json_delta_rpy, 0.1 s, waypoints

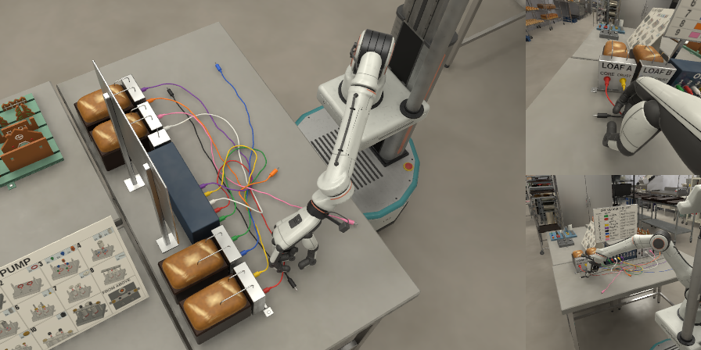R 678 497 29, 13 42 -90, 95 -30 0, 9, tips 25 45 155, 25 89 157, 9 62 105, -14 57 93, -31 56 85. Base. Camera 1111 931 1583, -29 -42 -86, -86 51 4

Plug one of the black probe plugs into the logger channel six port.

{"arm": {"position": {"x": 5.5, "y": 6.3, "z": 13.7}, "rotation": {"roll": 0.0, "pitch": 0.0, "yaw": -0.1}, "thumb": {"thumb_x": 0.1, "thumb_y": -0.8, "thumb_z": -0.2}, "index": {"index_x": -0.1, "index_y": 0.1, "index_z": -0.1}, "middle": {"middle_x": -0.3, "middle_y": 0.4, "middle_z": 0.5}, "ring": {"ring_x": -0.1, "ring_y": 0.0, "ring_z": 0.2}, "little": {"little_x": 0.3, "little_y": 0.0, "little_z": 0.0}}, "base": {"forward": 0.1, "left": -0.8, "turn_left": 0.0}}
